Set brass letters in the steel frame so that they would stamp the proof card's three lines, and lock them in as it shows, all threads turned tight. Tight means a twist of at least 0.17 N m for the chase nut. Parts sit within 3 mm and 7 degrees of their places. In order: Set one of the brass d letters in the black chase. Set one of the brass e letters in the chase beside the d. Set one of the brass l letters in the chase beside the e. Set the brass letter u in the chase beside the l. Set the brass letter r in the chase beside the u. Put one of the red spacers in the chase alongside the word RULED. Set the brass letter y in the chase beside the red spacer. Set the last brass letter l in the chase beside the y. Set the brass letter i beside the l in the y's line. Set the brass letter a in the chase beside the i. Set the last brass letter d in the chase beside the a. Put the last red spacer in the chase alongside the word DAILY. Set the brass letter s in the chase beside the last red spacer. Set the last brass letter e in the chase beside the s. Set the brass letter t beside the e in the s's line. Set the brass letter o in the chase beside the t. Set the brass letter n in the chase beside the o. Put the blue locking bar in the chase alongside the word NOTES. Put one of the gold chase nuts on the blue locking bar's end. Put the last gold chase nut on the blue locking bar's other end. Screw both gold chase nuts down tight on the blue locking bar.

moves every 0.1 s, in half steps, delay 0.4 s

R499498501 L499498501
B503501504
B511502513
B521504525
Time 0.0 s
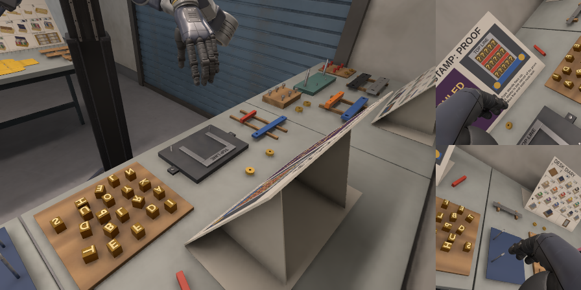C536 R399558348500600501545501411096t515488623i521606624m504606625r487607622l472604602e331556395 L486552399500600500455500589096t515512623i521394624m504394625r487393622l472396602e506543481

L506504497 B531507537
B540509546
B545510553
B548512557
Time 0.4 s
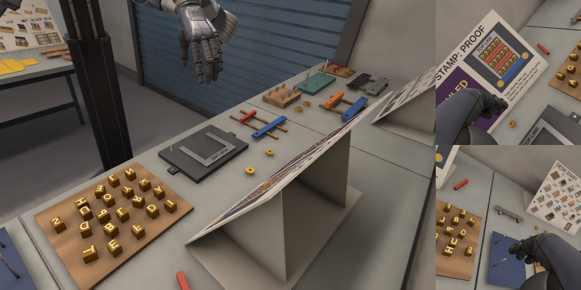C536 R404557347500600501547501412096t515488623i521606624m504606625r487607622l472604602e334556392 L490551400500600500453500588096t515512623i521394624m504394625r487393622l472396602e507542481

B548512557
B546511554
B541510549
B534508542
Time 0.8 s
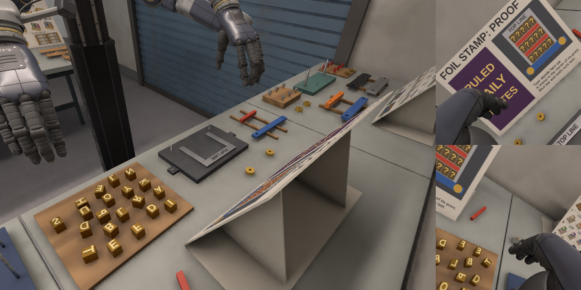C536 R439558336500600501559501420096t515488623i521606624m504606625r487607622l472604602e360556374 L516552402500600500440500580096t515512623i521394624m504394625r487393622l472396602e519543485

B525506531
B515503519
hold
hold
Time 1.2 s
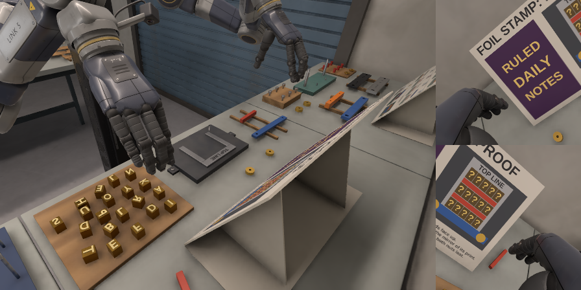C536 R478558333499600501571501430096t515488623i521606624m504606625r487607622l472604602e394556357 L544552410500600500428500570096t515512623i521394624m504394625r487393622l472396602e534543493

hold
hold
hold
hold
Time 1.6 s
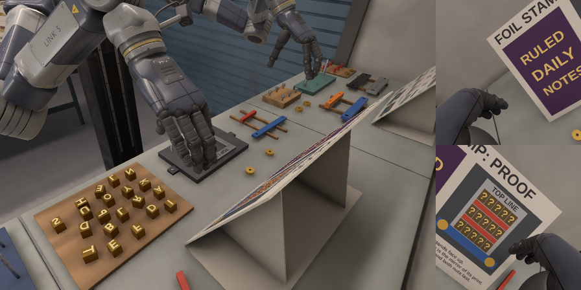C536 R489558334499600501575501433096t515488623i521606624m504606625r487607622l472604602e408556352 L551552414500600500425500566096t515512623i521394624m504394625r487393622l472396602e539543497

hold
hold
hold
hold
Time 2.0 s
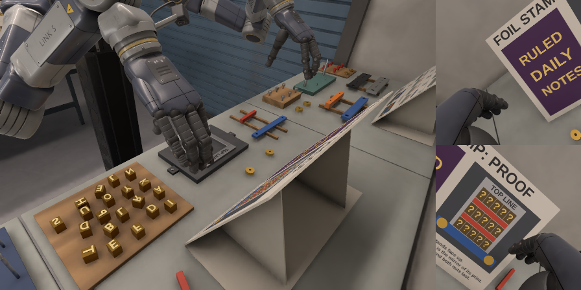C536 R488558333499600501575501433096t515488623i521606624m504606625r487607622l472604602e408556352 L550552413500600500425500566096t515512623i521394624m504394625r487393622l472396602e538543497

hold
Ri499500500m500490500r500497501
Ri497500500m500466493r500476499l501488505
Ri495500500m501445471r501442481l504457504
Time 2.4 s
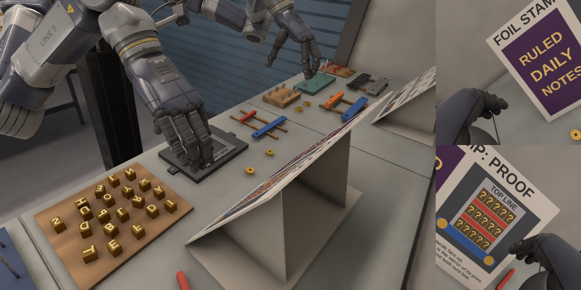C536 R488558334499600501575501433096t515488623i521606624m504606625r487607622l472604602e408556352 L550552413500600500425500566096t515512623i521394624m504394625r487393622l472396602e538543497

Ri495500500m502452457r502441455l507438480
Rm502474462r503464450l506451456
Rm501493480r501490469l503479458
Rm500498493r501499490l500498479
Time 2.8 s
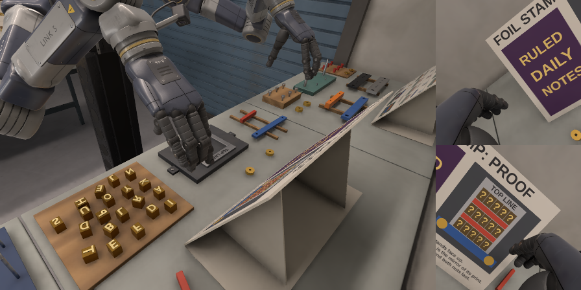C536 R488558333499600501575501433091t515488623i519606624m504581622r487589622l473596606e408556352 L550552413500600500425500566096t515512623i521394624m504394625r487393622l472396602e538543497

Rm500500495r500500498l500500495
Rr500500498l501500498
Rr500501496l500501496
Rl500501497
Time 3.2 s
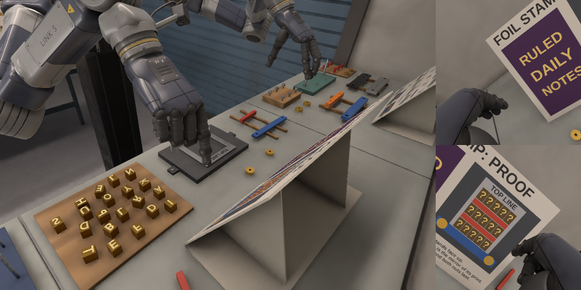C536 R488558333499600501575501433072t515488623i515605624m506544578r490540571l479538565e408556352 L550552413500600500425500566096t515512623i521394624m504394625r487393622l472396602e538543497

Rr500500498
Rr500500499
hold
hold
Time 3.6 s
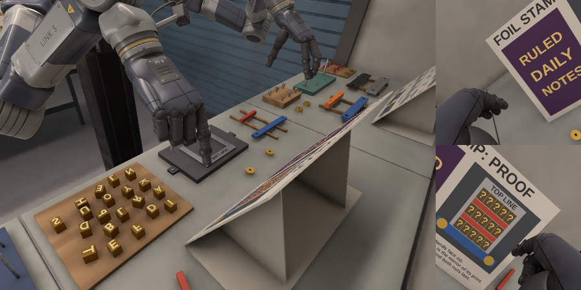C536 R488558333499600501575501433072t515488623i515605624m506544574r490540568l479539560e408556352 L550552413500600500425500566096t515512623i521394624m504394625r487393622l472396602e538543497

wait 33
R491518504499502498500t500504501i500491502
R481540507499504498500t500512502i500483502
R470564507499508498500t500511501i500484501
R461582507500514500500t500512500i500489500
R456598510500518500500t500510500i500489500e451568556
R454604510500518500500t500511500i500488500e448568568
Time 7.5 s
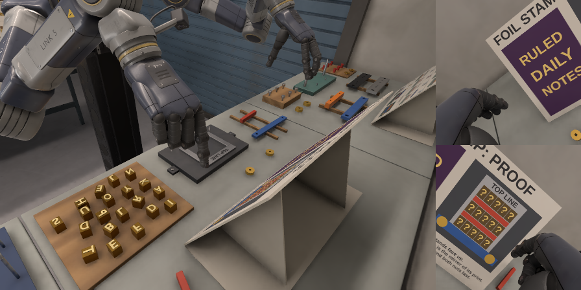C536 R487561334500600501574500433067t515490624i515600625m506544574r490540566l479539560e407557353 L551552413500600500425500566096t515512623i521394624m504394625r487393622l472396602e538543497

R457598511500516500500t500512500i500489500e455562574
R462584509498514501500t500510500i500488500e465550572
R472562506498510501500t500510500i500494500e477536555
R481540507t500509500i500495500
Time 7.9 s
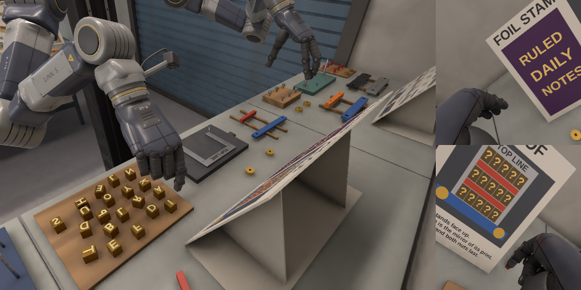C536 R479580335500600500566500425042t515506625i515582626m506544574r490540566l479539560e398570362 L550552413500600500425500566096t515512623i521394624m504394625r487393622l472396602e538543497

R490520502500502500500t500502500
R496506502t500509498i501487497m500500499r500500499l500500499
Rt500503500i500499500m500499500r500500499l501500500
Rt501510498i501492498m500500499l500500499
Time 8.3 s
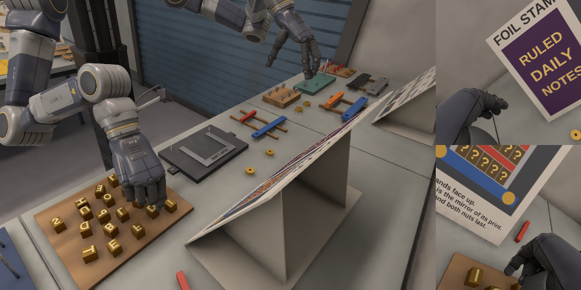C536 R472596337500600500559500419024t515518625i515570626m506544574r490540566l479539560e390582377 L550552413500600500425500566096t515512623i521394624m504394625r487393622l472396602e538543497

Rt500500501i499505501m500500501r500500501l501500500
hold
R496498502i499506501l500500501
hold
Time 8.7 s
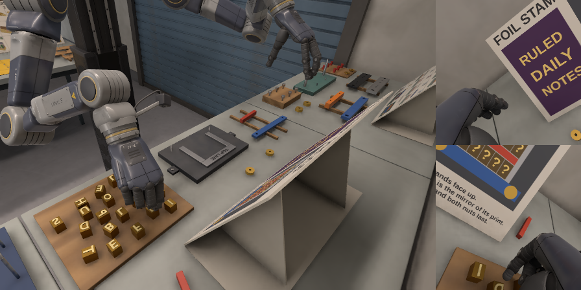C536 R471598337500600500559500419013t515525624i516564625m506543574r490540566l479539559e389583380 L550552413500600500425500566096t515512623i521394624m504394625r487393622l472396602e538543497

hold
hold
R498510501r500500499
R498520501
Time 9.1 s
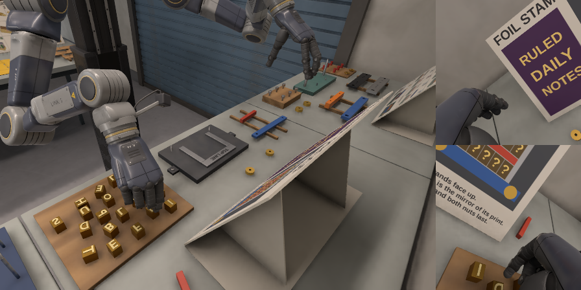C536 R471598337500600500559500419015t515525625i515567625m506543575r490540567l479539560e389583380 L550552413500600500425500566096t515512623i521394624m504394625r487393622l472396602e538543497

R498522501
R498518501
R499510503
hold
hold
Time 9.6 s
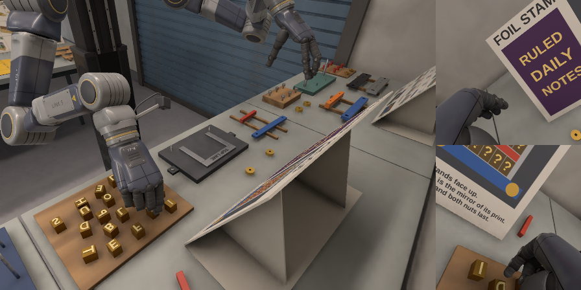C536 R471600337500600500559500419015t515525625i515568625m506543575r490540566l479539560e389584382 L550552413500600500425500566096t515512623i521394624m504394625r487393622l472396602e538543497

Rt500506500i500496500
Ri500495500
Ri500495500
Rt500505499i500496499m500500499l500500499
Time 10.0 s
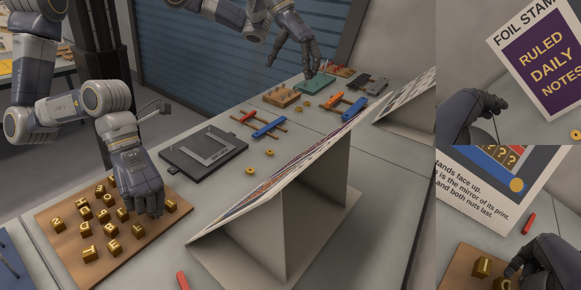C536 R471603337500600500559500419015t515525625i515568625m506543575r490540566l479539560e388585384 L550552413500600500425500566096t515512623i521394624m504394625r487393622l472396602e538543497

Rt500509497i501492497m500500497r500500497l501500497
hold
R498496501t500510498i501491498m500500497r500500497l501501497
R498478501m500500497r500500497l501501497
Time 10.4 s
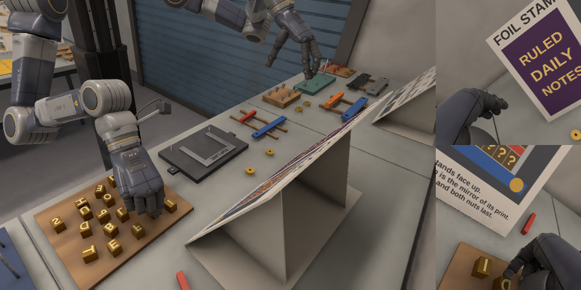C536 R471603337500600500559500419010t515529625i515565626m506543575r490540566l479539560e388585384 L550552413500600500425500566096t515512623i521394624m504394625r487393622l472396602e538543497

R499458503m500500497
R507454514m500500497r500500497l500500498
R516462530t500508498i501492498m500500497r500500497l500500498
R530472550500498500500t500506498i501494498m500500497e524486476
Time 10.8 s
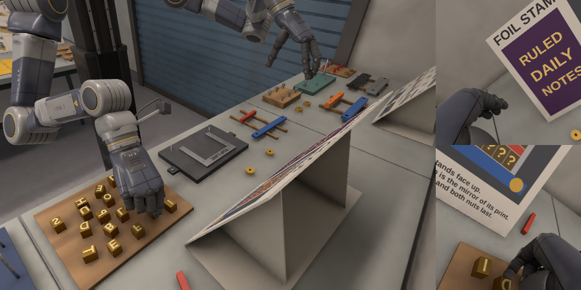C536 R471602337500600500559500419008t515531625i515564625m506544571r490540563l479539556e388585384 L550552413500600500425500566096t515512623i521394624m504394625r487393622l472396602e538543497

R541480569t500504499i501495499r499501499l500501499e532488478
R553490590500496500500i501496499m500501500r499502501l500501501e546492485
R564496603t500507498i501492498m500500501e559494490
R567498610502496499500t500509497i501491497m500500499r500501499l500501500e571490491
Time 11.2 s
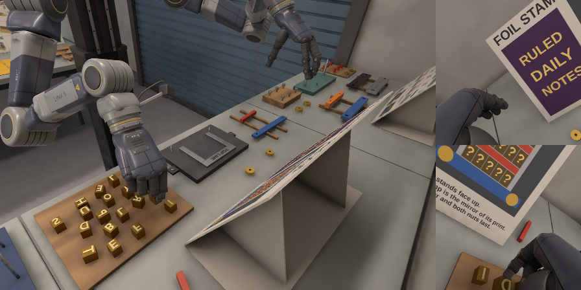C536 R473594341500600500559500419008t515531625i515564626m507544567r490540559l479540553e391583379 L550552413500600500425500566096t515512623i521394624m504394625r487393622l472396602e538543497

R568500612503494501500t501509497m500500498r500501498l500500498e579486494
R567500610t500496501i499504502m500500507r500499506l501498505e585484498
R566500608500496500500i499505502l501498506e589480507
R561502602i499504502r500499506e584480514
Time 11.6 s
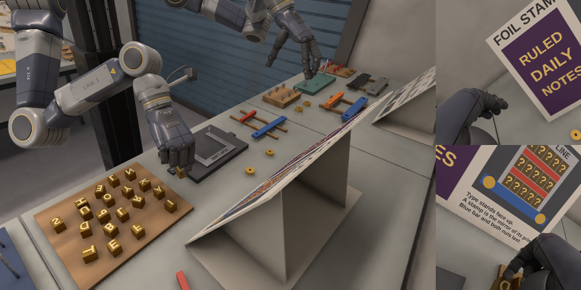C536 R486592361500600500561500420004t515534624i516561625m507544567r490542560l478541554e400581375 L550552413500600500425500566096t515512623i521394624m504394625r487393622l472396602e538543497

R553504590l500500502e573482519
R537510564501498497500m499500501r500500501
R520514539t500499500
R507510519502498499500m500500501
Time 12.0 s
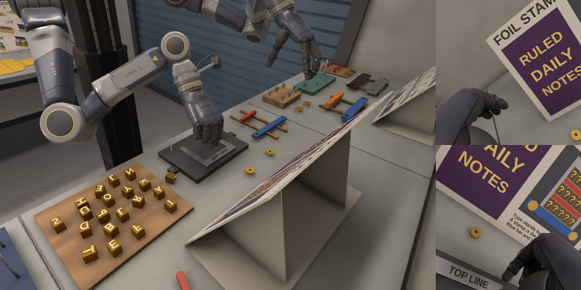C536 R501592385499600500563500422004t515533624i515561625m507544572r490541564l479539558e418577375 L551552413500600500425500566096t515512623i521394624m504394625r487393622l472396602e538543497

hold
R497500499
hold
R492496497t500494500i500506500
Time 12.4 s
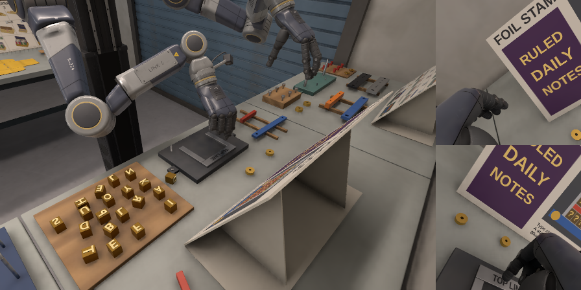C536 R508594397500600500564500423006t515532624i515562626m506544574r490541566l479539559e430575379 L551552413500600500425500566096t515512623i521394624m504394625r487393622l472396602e538543497

R482492486
R465490468500498500500
R443494445500490500500
R425498425499482498500e398528484
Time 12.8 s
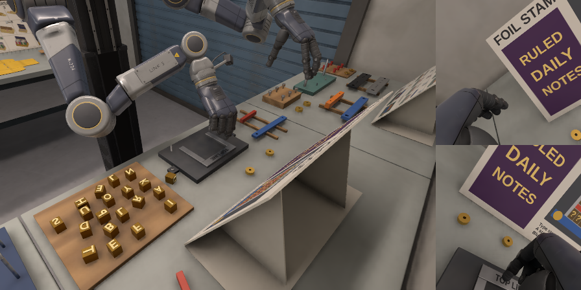C536 R508595397500600500564500423007t515531624i515562626m507544574r490541566l479539559e430575380 L551552413500600500425500566096t515512623i521394624m504394625r487393622l472396602e538543497

R413498413499478498500e378528495
R411498414498476501500e381524514
R419500421498476501500e397520526
R430506431500478500500e417516530
